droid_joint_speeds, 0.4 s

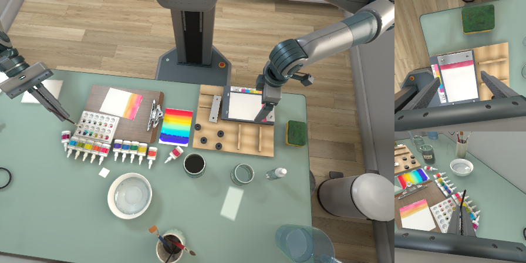R joints 99 72 -99 108 -79 46 -13, 652 -339 141, 48 48 -73, 71 -70 0, 5. L joints 97 62 -96 123 -87 88 -31, 496 329 76, 0 0 -100, 100 -3 0, 121. Torso joints 554. Base. Camera 863 145 770, -31 -5 -95, -12 99 -1

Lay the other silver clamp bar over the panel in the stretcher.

[0.00, 0.00, 0.00, 0.01, 0.00, 0.00, 0.00, 1.00, -0.03, -0.60, 0.02, -0.08, 0.02, -0.06, 0.42, 0.03, 0.001, 0.000, 0.000, 0.000]
